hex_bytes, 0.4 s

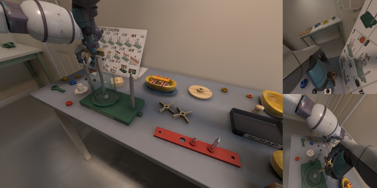R -172 113 421, 0 100 0, -34 0 94, 25, tips 22 34 153, 33 79 155, 9 79 154. L -360 313 743, 3 99 16, 98 0 -20, 15, tips 24 -33 133, 26 -83 135, 9 -54 93. Base. Camera 373, 0 61 79, 100 0 0

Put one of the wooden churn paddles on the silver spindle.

7C8888850894833705E918008008008008008008008008007C2818A197EA7E7861DFD800800800800800800800800800800800800
